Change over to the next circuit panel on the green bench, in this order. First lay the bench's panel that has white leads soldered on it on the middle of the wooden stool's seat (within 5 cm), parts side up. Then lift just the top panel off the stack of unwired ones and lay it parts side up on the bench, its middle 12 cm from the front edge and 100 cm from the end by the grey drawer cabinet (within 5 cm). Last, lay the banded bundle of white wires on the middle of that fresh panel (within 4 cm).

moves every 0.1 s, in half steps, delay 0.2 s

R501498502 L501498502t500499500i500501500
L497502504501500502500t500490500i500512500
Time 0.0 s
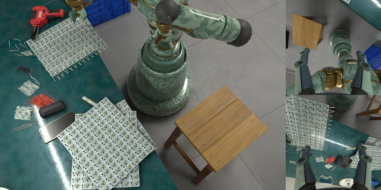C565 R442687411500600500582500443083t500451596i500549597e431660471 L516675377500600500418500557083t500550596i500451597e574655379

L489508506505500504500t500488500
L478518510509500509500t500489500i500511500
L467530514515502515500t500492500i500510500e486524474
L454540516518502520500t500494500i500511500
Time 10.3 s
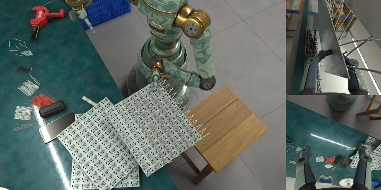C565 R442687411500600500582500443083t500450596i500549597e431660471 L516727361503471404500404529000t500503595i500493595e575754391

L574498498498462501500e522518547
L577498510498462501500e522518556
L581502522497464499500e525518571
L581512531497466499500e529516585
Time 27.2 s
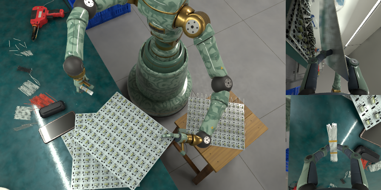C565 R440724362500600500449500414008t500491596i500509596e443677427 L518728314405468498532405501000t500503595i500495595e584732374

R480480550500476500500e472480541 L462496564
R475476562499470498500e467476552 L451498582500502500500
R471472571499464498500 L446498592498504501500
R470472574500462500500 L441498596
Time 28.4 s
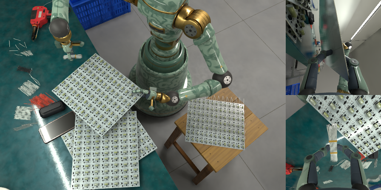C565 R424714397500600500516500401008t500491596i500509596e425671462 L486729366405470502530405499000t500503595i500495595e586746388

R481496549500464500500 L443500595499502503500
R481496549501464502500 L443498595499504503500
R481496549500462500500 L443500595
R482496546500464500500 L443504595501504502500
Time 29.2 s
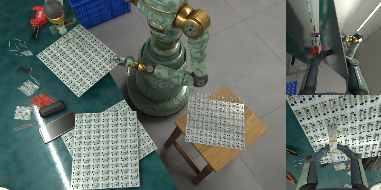C565 R416713417500600500565500424008t500491596i500509596e421678480 L461731407405470506530405498000t500503595i500495595e561762399

R501498506 L469508556
L483504532e480508529
Le493504516
hold
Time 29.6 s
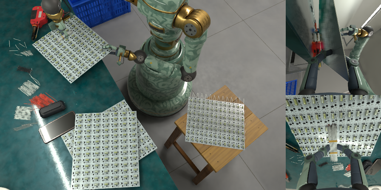C565 R414713420500600500571500429008t500491596i500509596e421678482 L453734421405471508529404498000t500503595i500495595e553765408

hold
hold
hold
R504498498 L504498498
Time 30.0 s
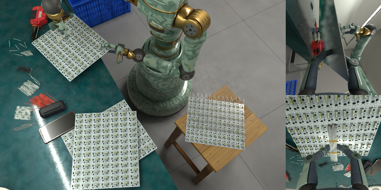C565 R414713420500600500571500429008t500491596i500509596e421678482 L452734421405471508529404498000t500503595i500495595e553765408

R505496497 L505498497
L505496497
hold
hold
R503500501 L503498501
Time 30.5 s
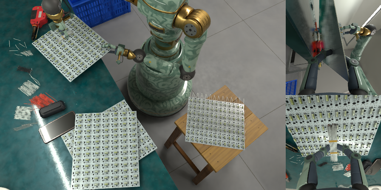C565 R415713420500600500571500429008t500491596i500509596e422678482 L453734421405471508529404498000t500503595i500495595e554765407

R503504501 L500502500
R503510501 L500510500499500498500
R503520501 L500518500500500491500e500498488
R503530501 L500524500499500487500e500496484
R503538501 L499528503498500483500e500492479
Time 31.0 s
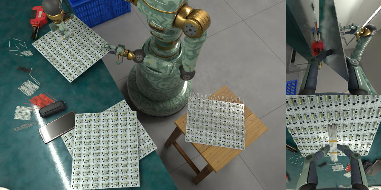C565 R415715420500600500571500429008t500491596i500509596e421679482 L453736421404474508526404498000t500503595i500495595e554765406

R503542501 L501530502497500479500t500482487i500526483e499490478
R503538501 L500526500498500480500t500493496i500509496
R503530501 L502518499499500487500t500501500i500498500
R503516501 L503510501501500493500t500504500i500496500
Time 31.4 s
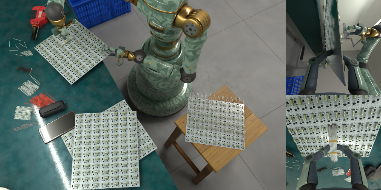C565 R415724419500600500571500429008t500491596i500509596e420682482 L452743421401488508512401499000t500503595i500496595e554763402

Lt500505500i500495500
R503498501 Lt500514501i500487501
Li500486500
Lt500509501i500491501
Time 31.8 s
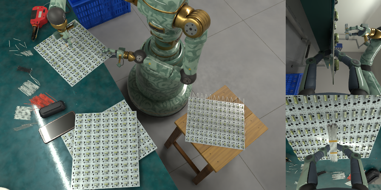C565 R415727419500600500571500429008t500491596i500509596e420682482 L452745421401493508507400499006t500508595i500490596e554763401

Li500497500
Lt500502500
L501498502t500501500i500501500
hold
hold
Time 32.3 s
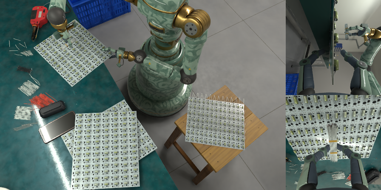C565 R415727419500600500571500429008t500491596i500509596e420682482 L452745421401493508507400499028t500519596i500480596e554763401

hold
R503506501 L511498499499500498500
R503518501 L522498499498500496500
R502532499 L536498499499500494500
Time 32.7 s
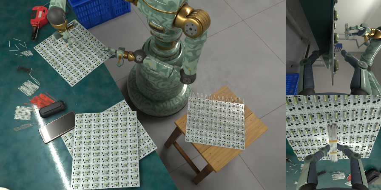C565 R415727419500600500571500429008t500491596i500509596e420683482 L453745421401494508506400499028t500519596i500481597e554763400

R502542499500498500500 L550498495500500491500
R500546500 L562498484500498488500
R500544500t500509496i500487494 L570498473499492487500
R502536499t500503499i500495499 L568498458498486485500
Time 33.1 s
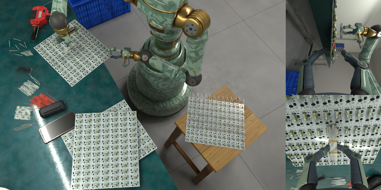C565 R415736419500600500571500430008t500491596i500509596e419686482 L462745419400500507500400500028t500519596i500481597e563760396

R503524501t500499500i500501500 L564498446500482484500
R503510501t500497500i500503500 L553496443499482487500e556472485
Rt500495500i500505500e500494496 L541496450500484491500e544476492
R503498501t500493500i500507500 L525498470500490496500
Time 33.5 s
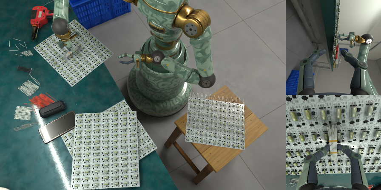C565 R415742419500600500571500430012t500488596i500511597e419688481 L475745408401511496489401500028t500519596i500481597e577754392

Rt500495500i500505500 L509498491501496497500
hold
hold
R501492502
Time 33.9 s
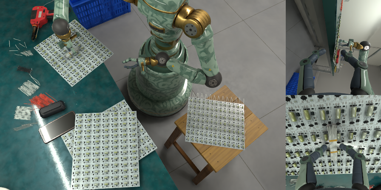C565 R415742419500600500571500430024t500482596i500517597e419687481 L478745404401514491486401499028t500519596i500481597e580752391

R501486502
R500474500 L503500501
R500460500
R499444498
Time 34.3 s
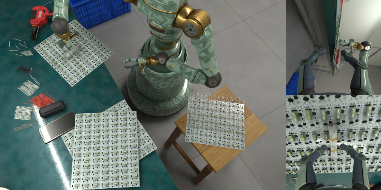C565 R414739419500600500571500430024t500482596i500517597e419686481 L478745404401514491486401499028t500519596i500481597e580752391

R498432496
R497424495
R495424496e508470489
R496432497e509470491
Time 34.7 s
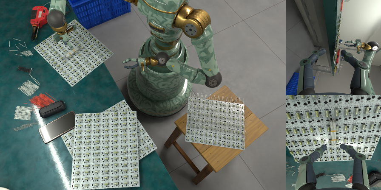C565 R414726418500600500571500430024t500482596i500517597e420682481 L478745404401514491486401499028t500519596i500481597e580752391

R499444498
R499466498
R500488500
hold
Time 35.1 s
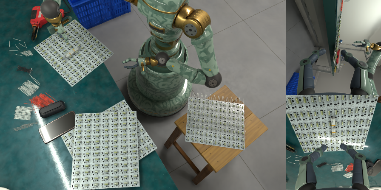C565 R413714418500600500571500430024t500482596i500517597e421678480 L478745404401514491486401499028t500519596i500481597e580752391

hold
hold
hold
R501500502
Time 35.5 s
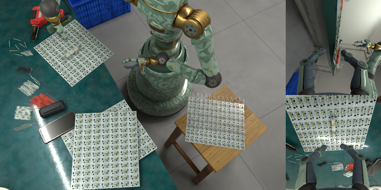C565 R413714417500600500571500430024t500482596i500517597e421678480 L478745404401514491486401499028t500519596i500481597e580752391

hold
hold
hold
hold
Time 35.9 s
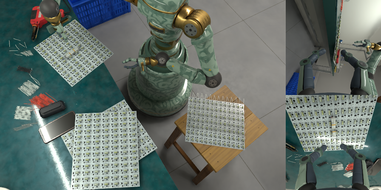C565 R413715418500600500571500430024t500482596i500517597e421678480 L478745404401514491486401499028t500519596i500481597e580752391

done
